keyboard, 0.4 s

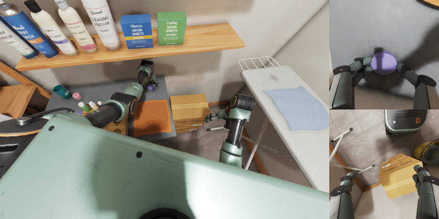R 329 636 239, 0 100 0, -96 0 26, 126, tips 0 -75 146, 12 74 147, -12 74 147. L -113 709 576, -3 99 14, -91 3 -41, 51, tips 0 35 145, 12 -34 146, -12 -33 146. Base. Camera 728, 0 89 46, 100 0 0

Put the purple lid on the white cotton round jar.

L> a38 r20 s61 q7 x15
